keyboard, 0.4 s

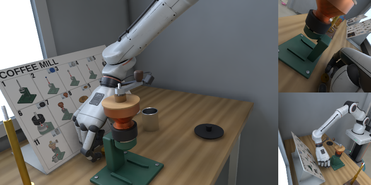R -128 390 556, 0 100 1, -56 1 -83, 23, tips 24 36 154, 24 98 156, 9 62 105, -14 57 94, -31 55 85. Base. Camera 1168, -3 35 94, 100 8 0

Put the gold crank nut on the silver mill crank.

> x6 thumb 1 5 0 index 1 -5 0
